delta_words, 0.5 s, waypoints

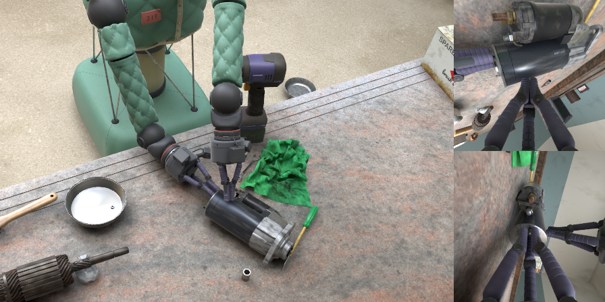R 94 1156 889, 74 9 -67, 51 -73 46, 8. L 124 1101 837, 11 80 -60, 99 -16 -4, 2. Camera 1648, 8 74 67, 99 -11 0

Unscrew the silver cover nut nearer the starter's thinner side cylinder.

R down 1 tipaway 5 tipright 4 open 15 L left 1 down 8 away 2 tipaway 0 close 2
